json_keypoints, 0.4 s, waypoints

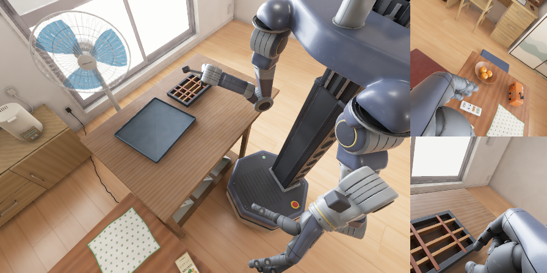R 263 -417 146, 12 -33 -94, -50 -84 23, 8, tips 15 31 125, 16 63 125, 7 44 74, -10 40 66, -21 39 60. L 403 300 306, 67 -55 -50, -46 -83 31, 96, tips 15 12 123, 21 -106 124, 4 -106 125, -13 -107 122, -28 -104 102. Base. Camera 514 338 815, -17 -54 -82, -93 37 -5
{"right": {"points": [248.1, -377.6, 258.0, 269.6, -405.2, 142.4, 255.9, -428.4, 148.7], "thumb": [15.3, 30.6, 124.6], "index": [15.6, 62.9, 125.2], "middle": [6.6, 43.6, 74.1], "ring": [-10.0, 40.5, 66.0], "little": [-21.4, 39.1, 59.6]}, "left": {"points": [323.3, 366.0, 366.4, 376.7, 251.5, 323.7, 429.9, 348.3, 288.3], "thumb": [15.0, 12.0, 123.1], "index": [21.1, -105.6, 124.2], "middle": [4.0, -106.2, 125.3], "ring": [-12.6, -106.9, 121.5], "little": [-28.2, -104.4, 102.2]}, "base": [0.0, 0.0, 0.000]}

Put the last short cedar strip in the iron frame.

{"right": {"points": [225.6, -348.6, 253.0, 254.1, -378.5, 139.5, 242.3, -403.0, 146.5], "thumb": [15.3, 31.4, 124.2], "middle": [6.6, 43.6, 73.4], "little": [-21.2, 39.1, 59.8]}, "left": {"points": [323.5, 365.3, 366.5, 377.0, 250.9, 323.9, 430.1, 347.8, 288.5]}, "base": [0.0, -0.1, 0.001]}
